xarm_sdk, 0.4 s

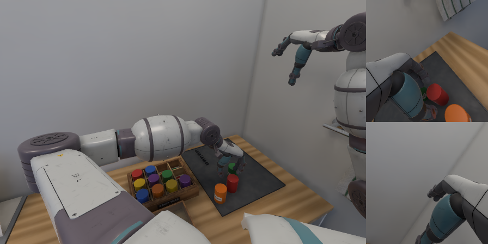R 788 99 538, 52 24 -82, 74 35 57, 119, tips 21 -14 152, 30 130 154, 6 130 155. L 637 245 119, 0 1 -100, -62 79 0, 57, tips 21 -19 153, 34 -96 155, 9 -96 155. Base. Camera 62 257 663, 83 28 -48, 30 -95 -3
right.set_servo_cartesian([788.5, 98.8, 538.3, 145.2, 0.3, 114.8])
right.set_gripper_position(850)
right.move_thumb(21.3, -13.6, 151.9)
right.move_index(29.9, 129.6, 153.6)
right.move_middle(5.8, 130.3, 154.5)
left.set_servo_cartesian([636.6, 244.7, 119.5, 179.8, 0.4, -142.0])
left.set_gripper_position(404)
left.move_thumb(21.3, -19.4, 153.2)
left.move_index(33.9, -96.3, 154.9)
left.move_middle(9.0, -96.3, 154.6)
base.move(0.0, 0.0, 0.0)

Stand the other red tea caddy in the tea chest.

right.set_servo_cartesian([788.3, 99.2, 539.2, 145.1, 0.2, 114.9])
right.move_thumb(21.2, -13.5, 151.9)
right.move_index(30.0, 129.5, 153.6)
right.move_middle(5.7, 130.2, 154.5)
left.set_servo_cartesian([642.3, 226.2, 110.3, 179.8, 0.2, -146.5])
left.set_gripper_position(403)
left.move_thumb(21.4, -19.2, 153.2)
left.move_index(33.9, -96.5, 154.9)
left.move_middle(8.9, -95.5, 154.6)
base.move(0.1, 0.0, 0.0)
